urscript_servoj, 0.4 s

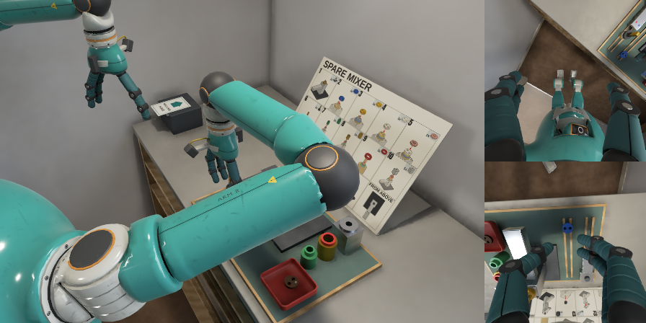R joints 124 79 -79 116 107 -90 8, 455 -207 133, 0 0 -100, 55 84 0, 36, tips 0 -27 145, 12 26 146, -12 26 146. L joints 150 55 -84 96 -55 97 -15, 436 49 281, 0 0 -100, 0 -100 0, 126, tips 0 75 145, 12 -74 147, -12 -74 147. Torso joints 368. Base. Camera -107 -548 714, 69 37 -62, 45 -89 -3
servoj([2.1560, 1.3824, -1.3867, 2.0314, 1.8657, -1.5653, 0.1381]) # right
rq_move(183) # right
set_thumb([0.000, -0.027, 0.145]) # right
set_index([0.012, 0.026, 0.146]) # right
set_middle([-0.012, 0.026, 0.146]) # right
servoj([2.6194, 0.9543, -1.4732, 1.6790, -0.9594, 1.6857, -0.2616]) # left
rq_move(0) # left
set_thumb([0.000, 0.075, 0.145]) # left
set_index([0.012, -0.074, 0.147]) # left
set_middle([-0.012, -0.074, 0.147]) # left
set_torso([0.368])
set_base([0.000, 0.000, 0.0000])

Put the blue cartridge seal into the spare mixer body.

servoj([2.0321, 1.3451, -1.4267, 2.0640, 1.7369, -1.4527, 0.1788]) # right
rq_move(182) # right
set_base([0.000, 0.000, -0.0001])
